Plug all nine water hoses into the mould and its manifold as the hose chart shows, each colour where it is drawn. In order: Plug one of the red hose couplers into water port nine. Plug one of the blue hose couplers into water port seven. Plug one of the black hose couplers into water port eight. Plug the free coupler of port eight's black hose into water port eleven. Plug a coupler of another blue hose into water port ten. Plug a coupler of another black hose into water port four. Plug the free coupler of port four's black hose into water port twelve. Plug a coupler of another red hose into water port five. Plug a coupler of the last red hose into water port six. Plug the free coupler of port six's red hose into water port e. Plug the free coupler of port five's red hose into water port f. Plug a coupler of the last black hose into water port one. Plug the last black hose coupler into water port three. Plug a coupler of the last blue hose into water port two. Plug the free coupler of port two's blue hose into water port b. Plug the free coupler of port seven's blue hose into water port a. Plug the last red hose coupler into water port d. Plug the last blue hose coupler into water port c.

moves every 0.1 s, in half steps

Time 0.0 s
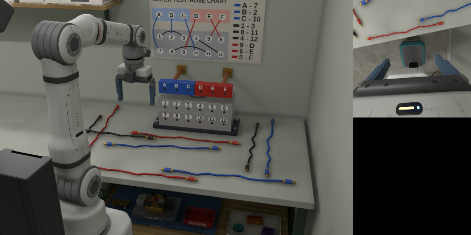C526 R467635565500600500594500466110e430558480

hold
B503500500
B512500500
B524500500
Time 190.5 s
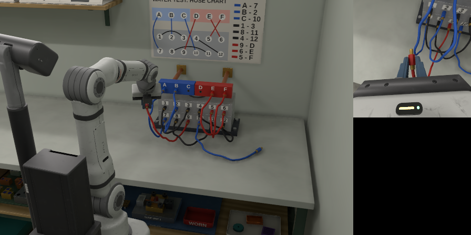C526 R474663617496585553600500508015e438594503

R618480488499524498500
R622484512499524498500
R620488535500524500500
R614490552500522500500
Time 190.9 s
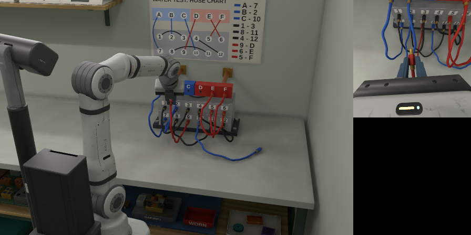C526 R496659619504585553600501492015e442594512

R605496568499518498500
R596502579501516497500
R584514591502514499500
R572522597502510499500
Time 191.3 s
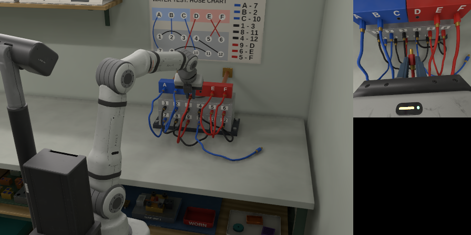C526 R517660634510585552598500480015e456597530

R553530594502506499500
R535532584
R521526562500502500500
R513520542
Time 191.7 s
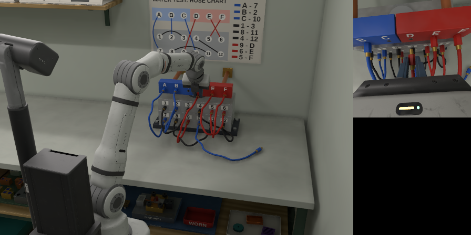C526 R526666652512585551597500477015e466604545

R505510518
R502502506
hold
hold
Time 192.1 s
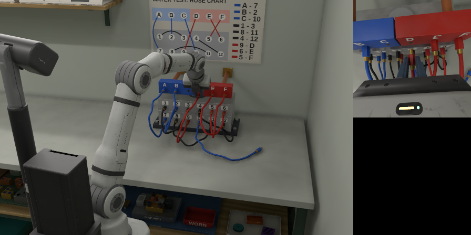C526 R527667654512585551597500477015e467605548

R501496509
R504494517
R505496518
R503500515
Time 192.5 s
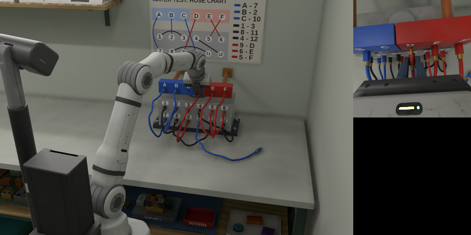C526 R527667657512585551597500477015e468606550

R501498513502500499500
R503498512
R503500512
R503500515
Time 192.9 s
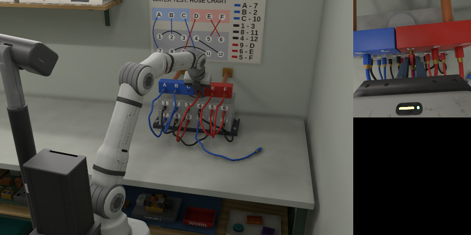C526 R528667659512585551597500477015e469608552

hold
hold
hold
R504500517
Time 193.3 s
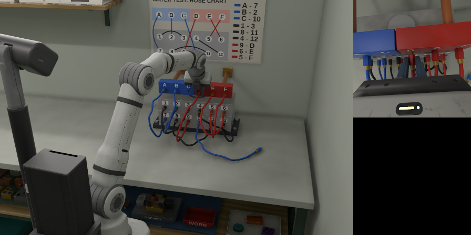C526 R528667660512585551597500477015e469608553

R505500526
R506500532
R507500536
R508500538
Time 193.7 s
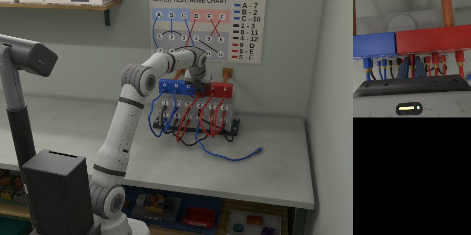C526 R528667661511587549597500477016e471610555

R506500532
hold
hold
R503500519
R501500509508500497506
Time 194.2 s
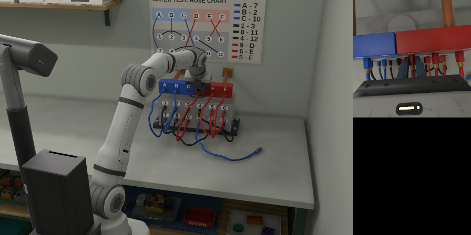C526 R528667661511586549597500477015e470610555

R499500503
R499500498
R498498497
hold
